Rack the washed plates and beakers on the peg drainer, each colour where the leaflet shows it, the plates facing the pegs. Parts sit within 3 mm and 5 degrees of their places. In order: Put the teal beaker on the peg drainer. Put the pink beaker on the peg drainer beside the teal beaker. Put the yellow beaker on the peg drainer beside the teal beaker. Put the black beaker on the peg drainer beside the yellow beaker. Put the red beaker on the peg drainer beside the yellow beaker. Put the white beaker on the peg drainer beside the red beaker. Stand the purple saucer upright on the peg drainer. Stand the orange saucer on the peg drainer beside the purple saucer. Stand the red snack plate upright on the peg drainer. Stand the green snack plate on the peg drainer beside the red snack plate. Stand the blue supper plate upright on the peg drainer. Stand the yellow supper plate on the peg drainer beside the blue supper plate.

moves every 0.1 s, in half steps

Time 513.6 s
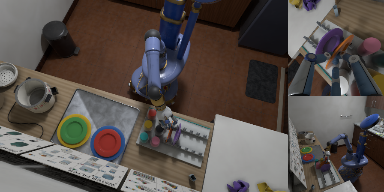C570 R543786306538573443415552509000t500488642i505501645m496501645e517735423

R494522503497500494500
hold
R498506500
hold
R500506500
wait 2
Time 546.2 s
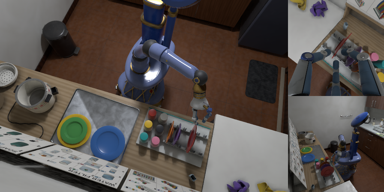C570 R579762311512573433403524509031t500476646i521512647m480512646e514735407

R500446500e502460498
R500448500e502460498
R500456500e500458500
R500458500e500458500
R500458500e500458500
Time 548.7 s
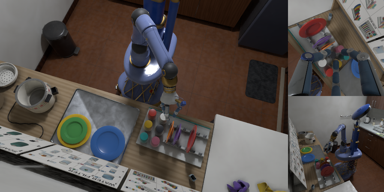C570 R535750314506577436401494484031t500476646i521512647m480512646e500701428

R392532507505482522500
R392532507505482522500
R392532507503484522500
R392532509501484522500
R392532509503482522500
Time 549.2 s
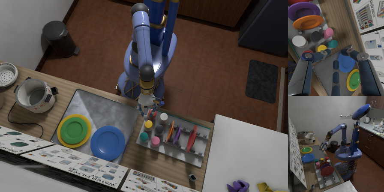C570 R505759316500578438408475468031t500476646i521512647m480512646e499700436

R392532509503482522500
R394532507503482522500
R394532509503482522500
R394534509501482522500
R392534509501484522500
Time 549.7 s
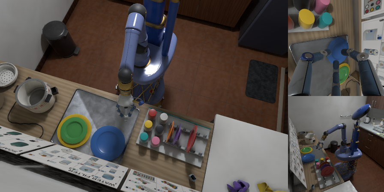C570 R476768318495579438422459454031t500476646i521512647m480512646e496700435

R392532509503484522500
R392532507503482522500
R394534507501482522500
R394534509501482522500
R392534509501484522500
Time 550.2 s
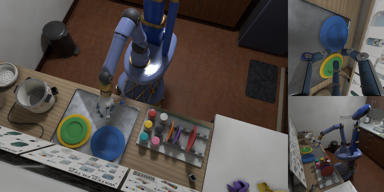C570 R447777320489578439440446441031t500476646i521512647m480512646e488702429

R392534509501484522500e447512480
R394534507501482522500
R394534509501482522500
R394536509500482520500
R394534509500484520500
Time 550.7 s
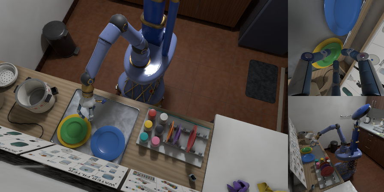C570 R418787322485576437462437433031t500476646i521512647m480512646e472707424

R398534507501484522500
R408532507500486520500
R430526507500490514500
R454516504499492510500
R478506501
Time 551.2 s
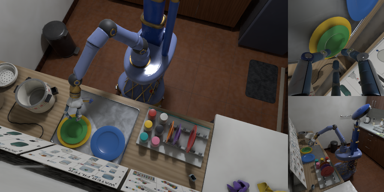C570 R399793324481574436478433429031t500476646i521512647m480512646e457714423

R494502501
hold
hold
hold
R493506475
R483512448500500502500
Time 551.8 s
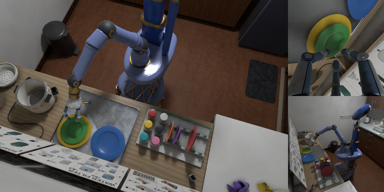C570 R397794320481574436478433429031t500476646i521512647m480512646e456715421

R476520424
R475520416
R475522412498502502500
R475522412496502502500
R473520411
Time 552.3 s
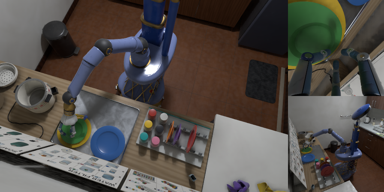C570 R391800300480574436478433429031t500476646i521512647m480512646e450729403

R473520413
R476520422
R480516436
R487514463
R496514486
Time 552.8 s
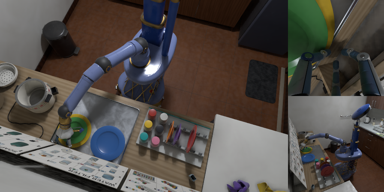C570 R386805282480574436478433429031t500476646i521512647m480512646e447749388

R500510498
R502510502
R506508517
R508506533t500498501
R511506539
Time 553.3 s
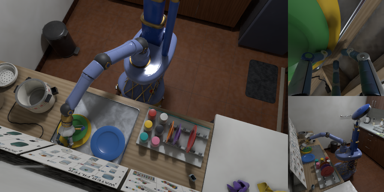C570 R387807287479573435479432430030t500478646i521512647m480512646e447744391

R513508539
R513506543t500497501
R514498547
R512474535t500497501
R507454521t500497501
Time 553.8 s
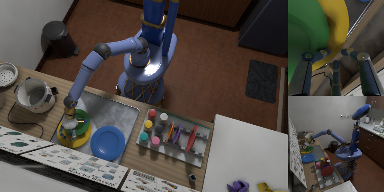C570 R390806296479573435479431430032t500475647i521512647m480512646e448733400

R510460529t500499500
R514476551t500501500
R521480572
R527480589
R530478597
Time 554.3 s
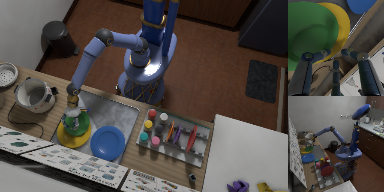C570 R396798314479573435479431430032t500476647i521512647m480512646e452721413

R530480597
R530486597
R530492597
R530502595
R527512585
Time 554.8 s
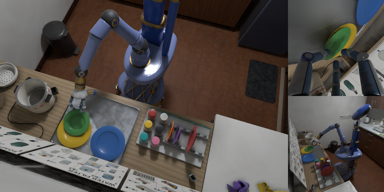C570 R404796340478573435479432430032t500476647i521512647m480512646e460710434

R517512558
R508506529
R503504510
hold
hold
hold
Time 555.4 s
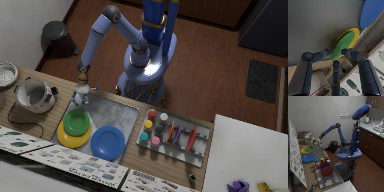C570 R405797346479573435479432430032t500476647i521512647m480512646e462708440

hold
R497526494488500503500
R493548489479500509500
R490536485483500506500
R493514475
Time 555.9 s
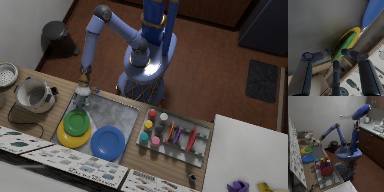C570 R404804343477566428481425437032t500476647i521512647m480512646e449715447

R492508465
R485508460502500500500
R484508456
R489508457504500500500t500504499i498499500m501499500
R493508473512500497500t500506499i496498500m503498500
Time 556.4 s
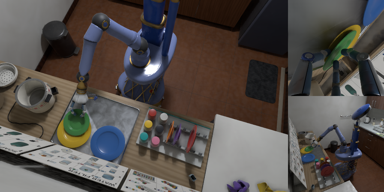C570 R401807332478568430481427435030t500478647i520512647m480511646e447718436

R497502488519502494500t500506500i496498500
R500498496523502493500t500504500i496498500m503498500
R498496498524502495500t500504500i496498500m503498500
R498498498516502496500t500499500i496497500m503498501
Ri496497500m504498500
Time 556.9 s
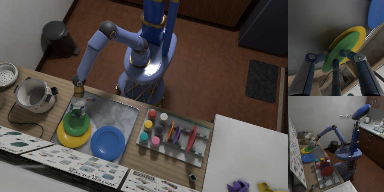C570 R400807331481579442477439424019t500482647i514508647m484509647e457714420

R498498502502500500500i496497500m504498500
Ri495498500m505498500
R500500500i495498500m504498500
Ri495498500m504498500
Ri495497500m505497500
